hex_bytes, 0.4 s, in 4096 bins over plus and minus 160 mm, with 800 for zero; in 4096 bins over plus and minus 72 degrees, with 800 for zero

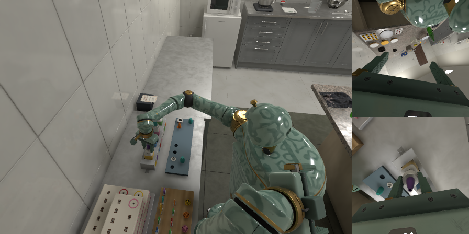R -150 898 689, -1 100 0, -88 -1 48, 38. L 282 410 188, 81 48 34, -4 -54 84, 110. Base. Camera 1846, 0 69 72, 100 0 0

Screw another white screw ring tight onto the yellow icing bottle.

7FF7FB8027F7804D19B30800800800800800800000800800800
